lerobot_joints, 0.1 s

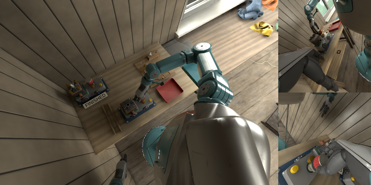R joints 24 69 -43 121 82 -49 -35, 351 -232 158, 4 3 -100, 34 94 4, 37, tips 15 20 124, 24 71 125, 6 72 125. L joints -5 22 1 138 56 -99 -39, 280 183 173, 0 0 -100, -34 94 0, 64, tips 15 7 124, 15 -100 125, 7 -44 75. Torso joints 406. Base. Camera 234 21 993, 16 -31 -94, -92 -38 -3
{"right_j1.pos": 24.4, "right_j2.pos": 68.6, "right_j3.pos": -42.9, "right_j4.pos": 121.1, "right_j5.pos": 82.2, "right_j6.pos": -48.9, "right_j7.pos": -34.7, "right_grip.pos": 38, "right_thumb_x.pos": 15.2, "right_thumb_y.pos": 19.7, "right_thumb_z.pos": 124.2, "right_index_x.pos": 24.3, "right_index_y.pos": 70.9, "right_index_z.pos": 125.0, "right_middle_x.pos": 6.2, "right_middle_y.pos": 71.7, "right_middle_z.pos": 125.0, "left_j1.pos": -5.2, "left_j2.pos": 22.3, "left_j3.pos": 0.7, "left_j4.pos": 138.4, "left_j5.pos": 55.6, "left_j6.pos": -98.9, "left_j7.pos": -38.8, "left_grip.pos": 67, "left_thumb_x.pos": 15.4, "left_thumb_y.pos": 7.3, "left_thumb_z.pos": 124.2, "left_index_x.pos": 14.8, "left_index_y.pos": -100.3, "left_index_z.pos": 124.9, "left_middle_x.pos": 6.6, "left_middle_y.pos": -43.6, "left_middle_z.pos": 74.5, "t1.pos": 405.5, "forward.pos": 0.0, "left.pos": 0.0, "turn_left.pos": 0.0}

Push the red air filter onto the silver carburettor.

{"right_j1.pos": 24.5, "right_j2.pos": 68.1, "right_j3.pos": -43.1, "right_j4.pos": 120.4, "right_j5.pos": 82.1, "right_j6.pos": -48.9, "right_j7.pos": -35.1, "right_grip.pos": 23, "right_thumb_x.pos": 17.0, "right_thumb_y.pos": 45.0, "right_thumb_z.pos": 117.7, "right_index_x.pos": 22.6, "right_index_y.pos": 59.5, "right_index_z.pos": 122.1, "right_middle_x.pos": 5.8, "right_middle_y.pos": 59.4, "right_middle_z.pos": 121.4, "left_j1.pos": -5.1, "left_j2.pos": 22.3, "left_j3.pos": 0.7, "left_j4.pos": 138.3, "left_j5.pos": 55.6, "left_j6.pos": -98.9, "left_j7.pos": -38.8, "left_grip.pos": 67, "left_thumb_x.pos": 15.4, "left_thumb_y.pos": 7.1, "left_thumb_z.pos": 124.3, "left_index_x.pos": 14.8, "left_index_y.pos": -101.0, "left_index_z.pos": 124.7, "left_middle_x.pos": 6.6, "left_middle_y.pos": -43.6, "left_middle_z.pos": 74.7, "t1.pos": 405.5, "forward.pos": 0.0, "left.pos": 0.0, "turn_left.pos": 0.0}
